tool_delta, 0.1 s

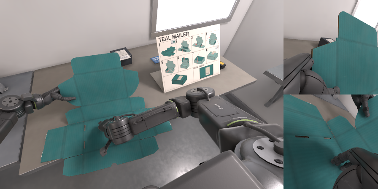R -148 558 245, -2 100 2, -75 -3 66, 81, tips 13 -12 103, 18 89 104, 6 93 104, -11 90 102, -24 87 86. L -304 451 379, 89 46 5, 4 3 -100, 25, tips 14 -32 104, 17 -65 107, 3 -74 105, -10 -79 102, -24 -80 90. Base. Camera 569, 0 75 66, 100 0 0

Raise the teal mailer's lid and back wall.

R502496513503501498495t500509502i500500500m504480503r500500500l500500500 L469467495509511490497t500505500i500503500m500509499r500507500l500506502 B500500500
